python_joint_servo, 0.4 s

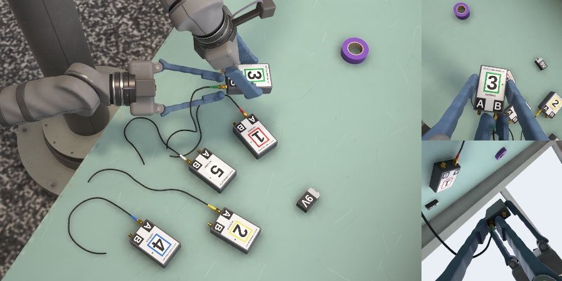R joints 24 28 -48 110 -157 20 -146, 564 53 168, 63 77 -8, -64 58 50, 16. L joints 93 20 -99 92 111 -118 -17, 592 112 174, 27 33 -91, 77 -64 0, 53. Camera 952 -343 1081, -31 31 -90, 69 72 1
right.servo_j([0.413, 0.486, -0.845, 1.916, -2.742, 0.354, -2.555])
right.gripper.move(0.016)
left.servo_j([1.615, 0.341, -1.729, 1.607, 1.934, -2.053, -0.300])
left.gripper.move(0.053)

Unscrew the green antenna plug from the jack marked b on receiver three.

right.servo_j([0.341, 0.416, -0.736, 1.911, -2.568, 0.424, -2.353])
left.gripper.move(0.044)
